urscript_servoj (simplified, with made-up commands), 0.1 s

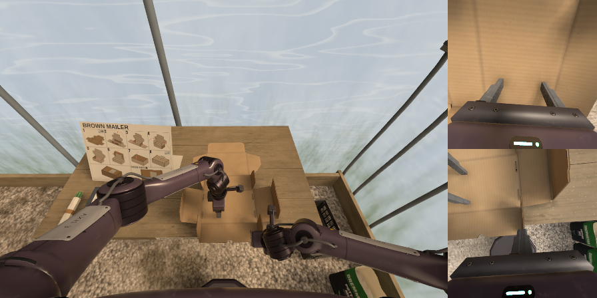R joints 24 52 -78 115 -30 -61 109, 326 -144 893, 34 1 -94, 1 -100 0, 0. L joints 52 4 -87 47 -62 -26 36, 471 22 829, 0 0 -100, -100 -1 0, 80. Torso joints 916. Base. Head 0 49. Camera 126 -1 1624, 65 0 -76, 0 -100 0
right: servoj([0.4216, 0.9067, -1.3572, 2.0130, -0.5247, -1.0638, 1.8949])
right: rq_move(255)
left: servoj([0.9135, 0.0711, -1.5237, 0.8141, -1.0831, -0.4563, 0.6270])
left: rq_move(70)
set_torso([0.916])
set_base([0.000, 0.000, 0.0000])
set_head([0.0004, 0.8609])

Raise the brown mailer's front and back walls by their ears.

right: servoj([0.4409, 0.8590, -1.2290, 1.9741, -0.7429, -1.0407, 1.9990])
left: servoj([0.9012, 0.0527, -1.5365, 0.7716, -1.0549, -0.4434, 0.5990])
set_base([0.000, 0.000, 0.0004])
